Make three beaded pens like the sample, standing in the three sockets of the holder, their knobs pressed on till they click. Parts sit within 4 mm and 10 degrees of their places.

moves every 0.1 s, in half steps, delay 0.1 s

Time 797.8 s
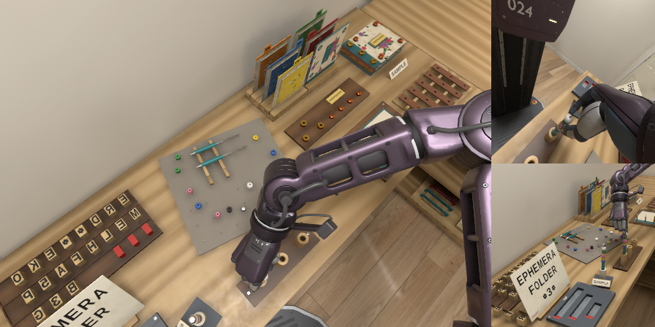C564 R511648266516598487439500421013t512522604i513557605m505537559r492535553l482533548e576579300

R498498498i500501500
Rm500500502
R496496501m500500502r500500501l500501501
R486494511
R473494528r500499501
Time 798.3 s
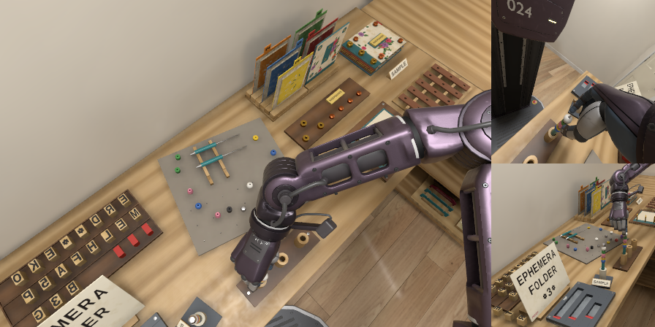C564 R510647267516598488439500420014t512521604i513558605m505537562r492534555l482533550e575579300

R468510555500506500500
R470528579500514500500
R477546594500522500500
R484556597502526500500
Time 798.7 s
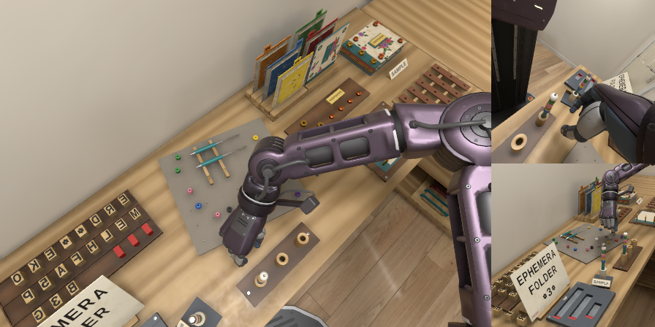C564 R504652282515598486433499426014t512521604i513558605m505537562r492534556l482533550e572586302

R489562592502526500500
R492566589502528500500
R493570581502526500500
R496572574502522500500
